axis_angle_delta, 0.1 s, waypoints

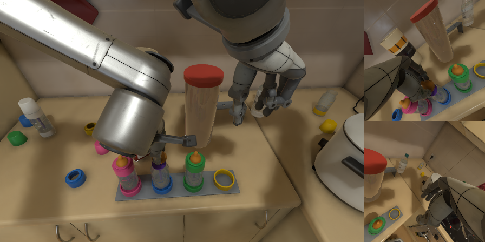R 351 -199 343, 0 0 -100, 26 -96 0, 49, tips 13 18 134, 26 83 136, 7 84 135, -11 44 71. L 428 -23 172, 0 0 -100, -98 17 0, 24, tips 15 -30 135, 26 -70 136, 7 -70 136, -11 -44 70. Base. Head -13 42. Camera 136 -20 546, 72 -17 -67, -22 -97 0

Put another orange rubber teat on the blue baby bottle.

right position: 0.0 0.0 0.0; rotation: -0.38 0.76 0.54 0.2; gripper: 4.9; thumb: 0.0 0.0 0.0; index: 0.0 0.0 0.0; ring: 0.0 0.0 -0.2
left position: 0.1 0.5 -1.0; rotation: 0.01 -0.15 0.99 0.2; gripper: 2.0; thumb: 0.0 -0.2 0.0; index: -0.1 0.2 -0.1; middle: 0.0 0.1 0.0; ring: 0.0 0.0 0.0
base: 0.0 0.0 0.1
head: 0.1 0.0
